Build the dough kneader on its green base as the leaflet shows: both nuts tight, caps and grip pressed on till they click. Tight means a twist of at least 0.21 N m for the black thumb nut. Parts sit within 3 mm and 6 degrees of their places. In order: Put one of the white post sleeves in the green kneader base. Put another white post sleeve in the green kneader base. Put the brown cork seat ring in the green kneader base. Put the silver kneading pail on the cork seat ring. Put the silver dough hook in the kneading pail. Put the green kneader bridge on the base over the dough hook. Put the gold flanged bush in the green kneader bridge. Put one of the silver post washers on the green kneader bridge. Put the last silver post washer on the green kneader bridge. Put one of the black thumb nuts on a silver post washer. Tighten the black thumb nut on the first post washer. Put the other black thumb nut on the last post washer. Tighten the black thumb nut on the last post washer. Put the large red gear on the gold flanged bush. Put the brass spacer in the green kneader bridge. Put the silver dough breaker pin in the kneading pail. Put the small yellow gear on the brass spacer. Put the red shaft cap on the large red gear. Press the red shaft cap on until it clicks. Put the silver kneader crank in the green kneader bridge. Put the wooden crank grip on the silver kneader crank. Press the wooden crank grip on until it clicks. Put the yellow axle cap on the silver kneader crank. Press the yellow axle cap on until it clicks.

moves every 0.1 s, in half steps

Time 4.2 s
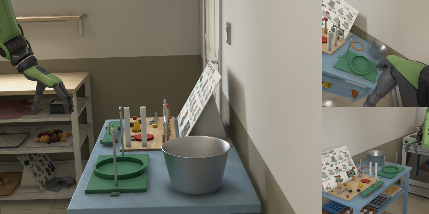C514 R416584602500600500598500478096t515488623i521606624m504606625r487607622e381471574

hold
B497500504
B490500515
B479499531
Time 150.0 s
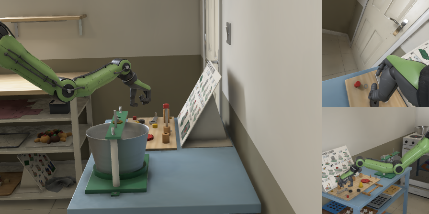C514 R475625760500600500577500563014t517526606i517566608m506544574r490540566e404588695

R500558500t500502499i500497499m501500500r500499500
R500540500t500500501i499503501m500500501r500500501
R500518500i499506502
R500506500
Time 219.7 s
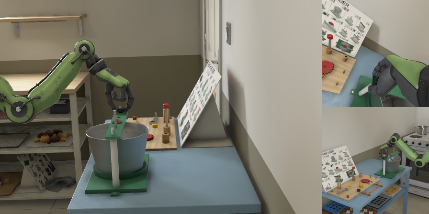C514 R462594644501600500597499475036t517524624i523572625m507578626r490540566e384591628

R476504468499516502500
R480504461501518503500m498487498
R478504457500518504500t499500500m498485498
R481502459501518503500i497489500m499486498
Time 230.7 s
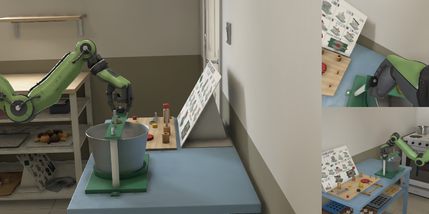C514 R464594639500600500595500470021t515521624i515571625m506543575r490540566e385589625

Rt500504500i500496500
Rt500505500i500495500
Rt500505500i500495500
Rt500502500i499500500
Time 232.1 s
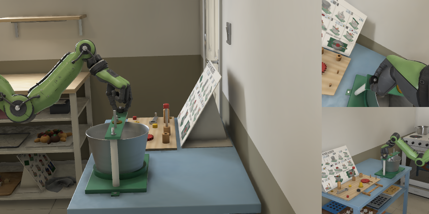C514 R464594639500600500595500469010t514530623i516567625m507543567r490541559e385589625

Rm500500497r500501498
Rt513546472r500501498
Rt516546472
Rt518546472
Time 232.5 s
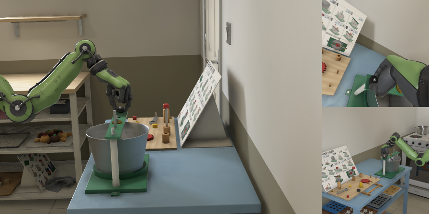C514 R464594639500600500595500468010t519530624i516567625m507543564r490542556e385589625

hold
Ri510450468
Rt505544473
R504496498t503544473i510450468
R504496498
hold
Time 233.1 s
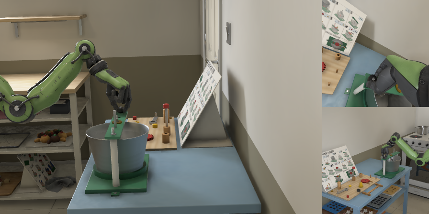C514 R463594638499600499595500469008t528531623i516566624m507543564r490542556e385589625

hold
Rt495503498i503478492
Rt486479500i498514499
Rt482479499i498513499
Rt484482499i499513499
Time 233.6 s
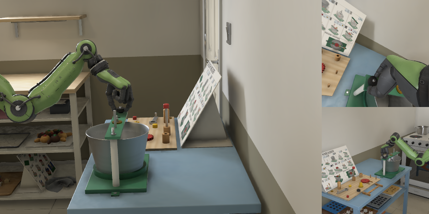C514 R465594638500600500595500468026t516517623i514573623m507543564r490542556e385589625

Rt498490500i501514500
Rt505497501i504507502
Rt507502501i505503502
Rt505504501i505498502
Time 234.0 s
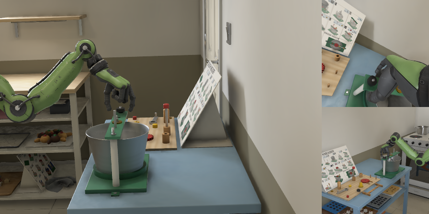C514 R464594638500600500595500468041t515508624i517584625m507543564r490542556e385589625

Rt502504501
hold
hold
R501500506500498500500t498502500i495497500m500500510r500498510
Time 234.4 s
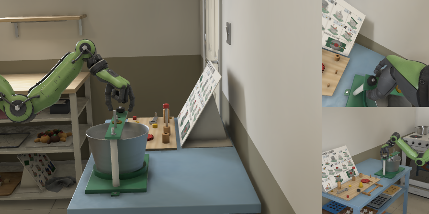C514 R464594638500600500595500468036t517512625i520582626m507543564r490542556e385589625

R502500511500496500500t498503500i495496500
R502500508500496500500i496496500
Rt499504500i498495500
Rt499504500i499495500
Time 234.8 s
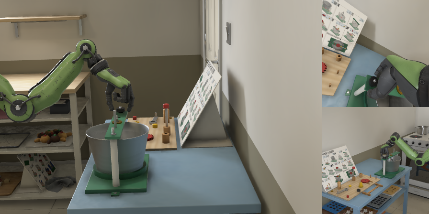C514 R464594639500600500595500470029t515516625i515576626m507543574r490540566e385589625

Rt500504500i500495500
Rt500504500i500494500
Rt500504500i500494500
Rt500505500i500494500
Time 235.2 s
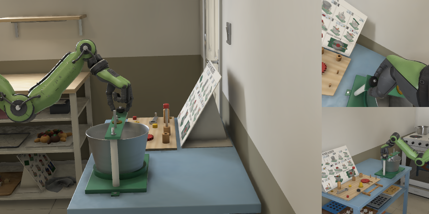C514 R464594639500600500595500470021t515520625i515570626m507543574r490540566e385589625

Rt500505500i500494500
Rt500505500i500494500
Rt500505500i501494500
Rt500505500i500499500
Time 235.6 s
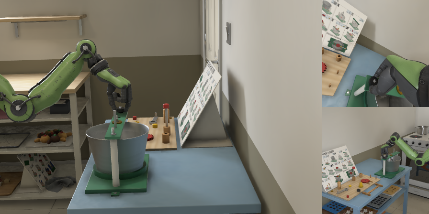C514 R465594639500600500595500470014t515526625i515566626m507543574r490540566e385589625

R499500502t500501500i500497499
Rt502521494i504476492m500500499r500500499
Rt504539482i508458478m500500497r500500497
Rt507551469i512449464
Rm500500497r500500497
R498498496500502500500t507550470i512449464m500500497r500500497
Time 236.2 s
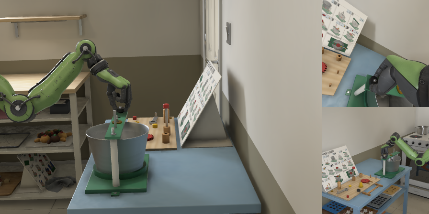C514 R464594639500600500595500470009t515530624i515566625m507543571r490540563e385589625

R499498490501504498500t507547471m500500497
R502498489t507546473i513446464m500500497r500500497
R504498490500502500500
Rt506546472m500500497r500501497
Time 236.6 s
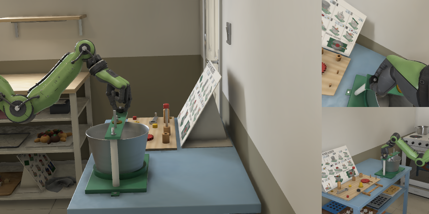C514 R464594639500600500595500468009t516531624i515567625m507544567r490540559e385589625

R504498490
Rt511545472i511447466m500500497
Rt515545472r500500499
Rt517545472
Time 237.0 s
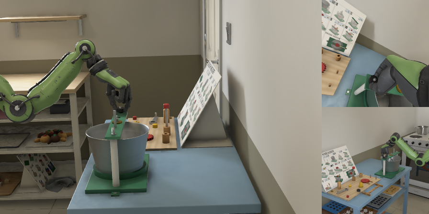C514 R464594639500600500595500468009t519531624i516566625m507544564r490541557e385589625

R503498495
Ri510448466
hold
Rt506544473
hold
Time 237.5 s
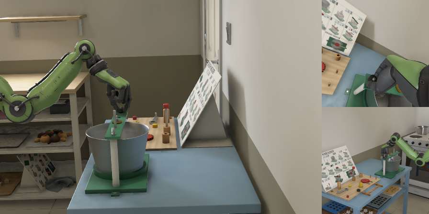C514 R464594638500600500595500469008t527531623i516566625m507543564r490541557e385589625

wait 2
Rt496503498i503476491
Rt487481500i498512499
Rt485482499i499511499
Rt486487499i499511499
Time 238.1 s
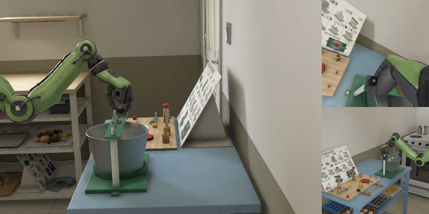C514 R465594638500600500595500468024t516518623i514571624m507543564r490541557e385589625

Rt497492500i501512500
Rt504498501i504505501
R501500498t506502502i505502502
Ri505498501
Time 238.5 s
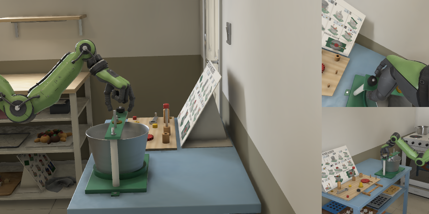C514 R464594638500600500595500468035t515512624i518580624m507543564r490541557e385589625

Rt502504501i503498501
Rt501502500
hold
hold
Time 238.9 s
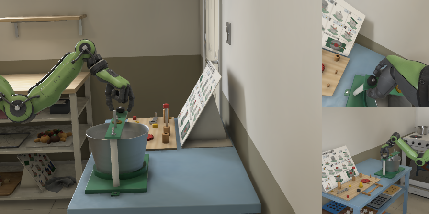C514 R464594638500600500595500468030t517516624i521578625m507543564r490541557e385589624

R500482500
R500464500
R500456500
R500462500
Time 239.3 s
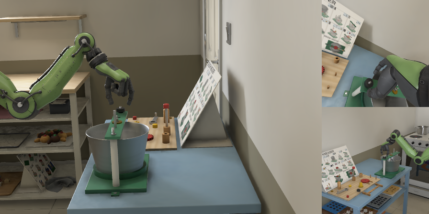C514 R464587638500600500595500468030t517516624i521578625m507543564r490541557e387586625

R500476500
hold
hold
hold
B505500503
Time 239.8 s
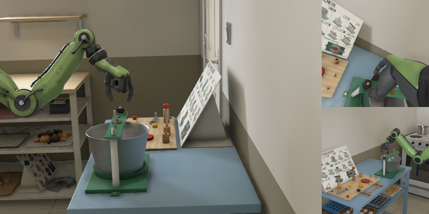C514 R464585638500600500595500468030t517516624i521578625m507543564r490541557e389585625

B517500511
B531501521
B538501528
R507506507 B533501524
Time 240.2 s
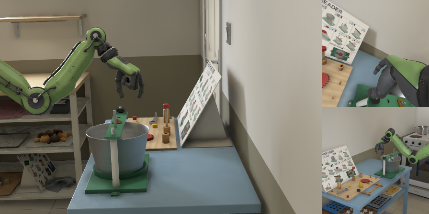C514 R475585650500600500596500472030t517516624i521578625m507543564r490541557e401585634

B518500513
R490492494
hold
hold
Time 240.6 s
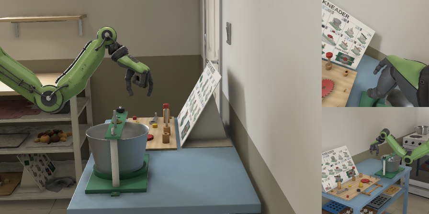C514 R480585655500600500597500475030t517516624i521578625m507543564r490541557e406585638

hold
hold
hold
hold
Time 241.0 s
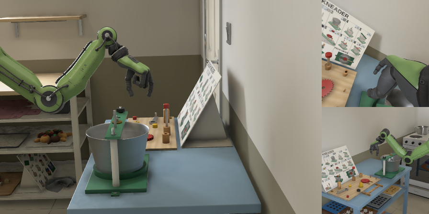C514 R480585655500600500597500474030t517516624i521578625m507543564r490541557e406585638

hold
Rt500495501i501506501m500498508
Rt499486501i502513501m498504533r500500502
Rt498479500i502522500m498530555r500499505
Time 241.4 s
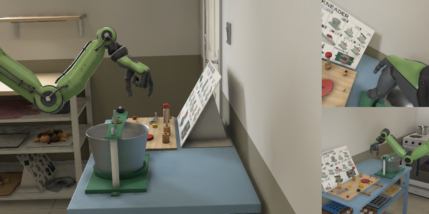C514 R480585655500600500597500474037t517510625i522584626m506541575r490541557e406585638

Rt498479498i502521498m500555551r500500507
Rt499485498m501558529r500499506
Rt500492498i501506498m501537507r500500505
Rm501517499
